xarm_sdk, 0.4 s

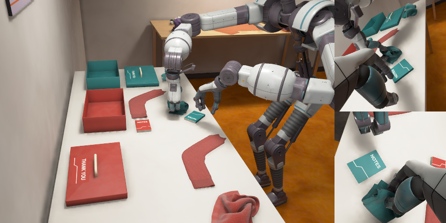R 731 25 51, -26 -52 -82, 38 72 -58, 6, tips 22 46 152, 30 72 154, 6 72 153. L 640 209 102, 1 0 -100, -46 89 -1, 41, tips 21 -28 154, 30 -88 155, 6 -89 155. Base. Camera 1267 1401 789, -29 -83 -47, -95 32 2
right.set_servo_cartesian([731.0, 25.1, 50.9, -144.6, 0.3, 152.4])
right.set_gripper_position(42)
right.move_thumb(22.3, 45.7, 152.2)
right.move_index(30.1, 72.5, 153.8)
right.move_middle(6.2, 71.5, 153.3)
left.set_servo_cartesian([640.3, 209.5, 102.4, -179.6, 0.3, -152.3])
left.set_gripper_position(291)
left.move_thumb(21.1, -27.6, 153.6)
left.move_index(30.0, -88.3, 154.8)
left.move_middle(6.0, -89.0, 154.6)
base.move(0.0, 0.0, 0.0)

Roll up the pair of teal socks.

right.set_servo_cartesian([733.8, 31.1, 46.6, -145.0, 0.3, 152.4])
right.set_gripper_position(0)
right.move_thumb(22.9, 53.9, 149.7)
right.move_index(29.8, 66.3, 151.9)
right.move_middle(6.4, 69.4, 152.6)
left.set_servo_cartesian([640.4, 209.5, 102.3, -179.6, 0.2, -152.4])
left.move_thumb(21.3, -27.8, 153.6)
left.move_index(29.9, -87.5, 154.7)
left.move_middle(6.0, -89.1, 154.6)
